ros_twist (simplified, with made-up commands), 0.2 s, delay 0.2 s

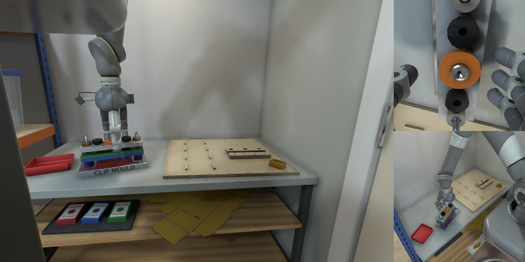R 534 25 100, 2 0 -100, 97 25 2, 96, tips 0 -66 176, 30 52 178, 0 53 178, -30 52 178. Camera -124 -149 292, 96 -14 -25, -15 -99 1

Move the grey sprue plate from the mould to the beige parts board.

twist: {linear: {x: -0.007, y: 0.028, z: -0.014}, angular: {x: 0.01, y: 0.06, z: 0.00}}
gripper: {position: 0.074}
thumb: {thumb_x: 0.000, thumb_y: 0.029, thumb_z: 0.001}
index: {index_x: 0.000, index_y: 0.000, index_z: 0.000}
middle: {middle_x: 0.000, middle_y: -0.006, middle_z: 0.000}
ring: {ring_x: 0.000, ring_y: 0.000, ring_z: 0.000}
